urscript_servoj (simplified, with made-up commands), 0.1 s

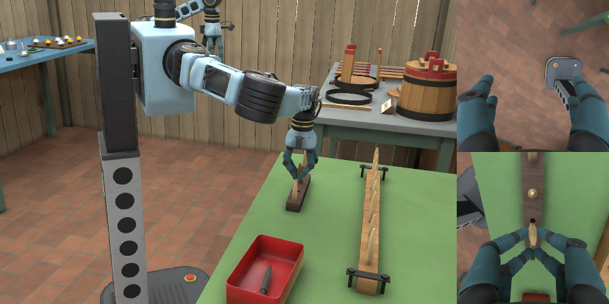R joints 82 78 -98 127 79 -78 85, 366 -291 96, 0 0 -100, 81 -58 0, 9, tips 18 -13 130, 19 13 130, -19 8 131, -19 -6 131. L joints -58 81 86 126 103 -115 120, 308 397 305, 0 0 -100, 0 -100 0, 112, tips 19 66 131, 19 -66 131, -19 -66 131, -19 66 131. Torso joints 686. Base. Camera -198 -1351 642, 29 88 -38, 95 -31 1
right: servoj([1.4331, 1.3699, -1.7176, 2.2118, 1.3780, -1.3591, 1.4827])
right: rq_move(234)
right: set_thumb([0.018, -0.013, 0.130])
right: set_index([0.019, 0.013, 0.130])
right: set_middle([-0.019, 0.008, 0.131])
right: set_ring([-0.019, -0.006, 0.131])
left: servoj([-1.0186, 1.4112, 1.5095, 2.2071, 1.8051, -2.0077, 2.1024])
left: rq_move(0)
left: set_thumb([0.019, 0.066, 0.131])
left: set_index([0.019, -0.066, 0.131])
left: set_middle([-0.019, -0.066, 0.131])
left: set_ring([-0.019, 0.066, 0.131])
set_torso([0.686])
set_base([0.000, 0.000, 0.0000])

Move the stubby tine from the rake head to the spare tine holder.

right: servoj([1.4282, 1.3687, -1.7212, 2.2098, 1.3717, -1.3516, 1.4831])
right: rq_move(255)
right: set_thumb([0.018, -0.008, 0.128])
right: set_index([0.019, 0.005, 0.127])
right: set_middle([-0.019, 0.006, 0.131])
right: set_ring([-0.019, -0.004, 0.130])
